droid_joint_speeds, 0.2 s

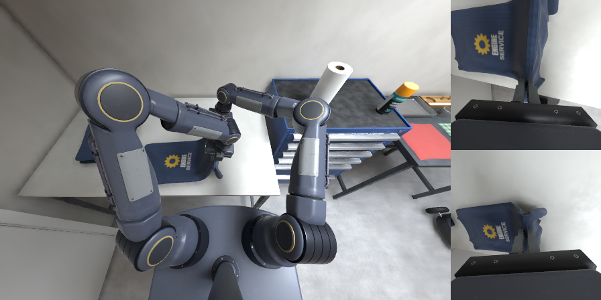R joints 2 68 50 69 -53 69 -130, 550 51 987, -3 27 -96, 1 -96 -27, 7. L joints -29 40 9 110 -44 60 69, 379 51 988, 7 28 -96, 1 -96 -28, 6. Torso joints 586. Base. Head 0 57. Camera 44 0 1586, 54 0 -84, 0 -100 0

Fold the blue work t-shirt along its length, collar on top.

[0.43, -0.02, 0.20, 0.25, 0.14, -0.30, -0.24, 0.94, -0.33, 0.37, -0.08, -0.34, -0.02, 0.48, 0.17, 0.94, 0.000, 0.000, 0.000, 0.00, 0.00, 0.00]
